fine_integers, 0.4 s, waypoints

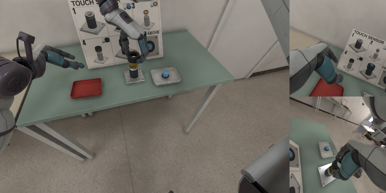R 676 -205 127, 1 0 -100, -85 -52 -1, 44, tips 22 25 153, 30 88 155, 5 90 154. L 755 27 123, 26 -72 -64, -95 -31 -2, 32, tips 21 -22 153, 21 -95 154, 8 -54 93. Base. Camera 245 -33 441, 54 -28 -79, -46 -89 0
67632,-20504,12658,-27398,15301,-88,4403,2246,2473,15284,3022,8802,15455,531,9031,15363,75506,2749,12335,20008,-14633,9593,3226,2102,-2181,15288,2140,-9457,15420,848,-5435,9274,0,0,0

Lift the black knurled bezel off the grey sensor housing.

63834,-27182,14636,-27400,15316,-69,2918,2440,4255,14982,2932,7702,15161,624,8324,15250,73629,-286,12473,20017,-14639,9590,3228,2117,-2096,15302,2130,-9470,15431,843,-5465,9334,13,4,-1
